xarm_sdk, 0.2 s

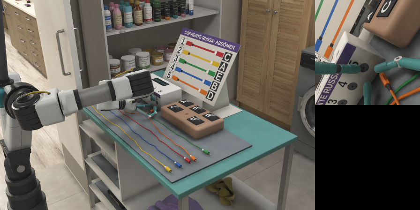R 699 -24 38, 95 0 -32, -32 0 -95, 29, tips 0 -21 168, 18 10 168, -18 11 168. Base. Camera -175 -1384 832, 49 75 -44, 83 -56 -4
arm.set_servo_cartesian([699.5, -23.9, 38.3, -108.4, 0.1, -90.3])
arm.set_gripper_position(141)
arm.move_thumb(0.0, -20.9, 167.9)
arm.move_index(18.2, 10.4, 168.0)
arm.move_middle(-18.2, 10.6, 167.7)
base.move(0.0, 0.0, 0.0)

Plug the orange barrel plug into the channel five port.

arm.set_servo_cartesian([693.2, -24.2, 39.0, -108.4, 0.1, -90.3])
arm.move_index(18.2, 10.5, 167.9)
arm.move_middle(-18.2, 10.7, 167.6)
base.move(0.1, 0.0, 0.0)
